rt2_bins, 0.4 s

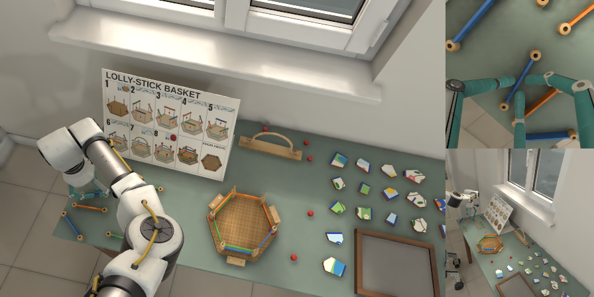R 481 123 25, 0 0 -100, -88 -48 0, 18, tips 0 -14 199, 14 8 199, -14 8 199. Base. Camera 287 -320 972, 46 12 -88, 36 -93 6

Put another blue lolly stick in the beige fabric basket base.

0 128 128 124 128 129 130 250 128 134 128 125 126 128 132 125 128 128 128 128
